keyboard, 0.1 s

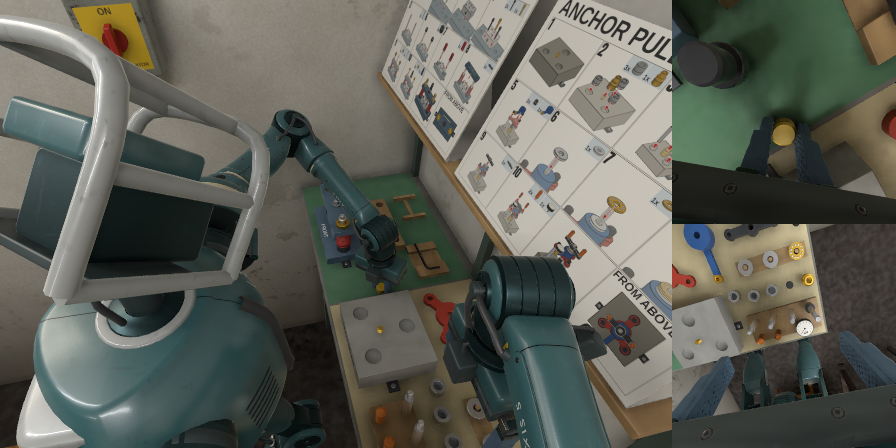R 151 482 198, 0 100 0, 16 0 -99, 110. L 88 768 580, 8 99 10, 83 -1 -55, 24. Base. Camera 1605, -2 69 72, 100 3 0

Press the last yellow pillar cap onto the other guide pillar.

L> r9 x11
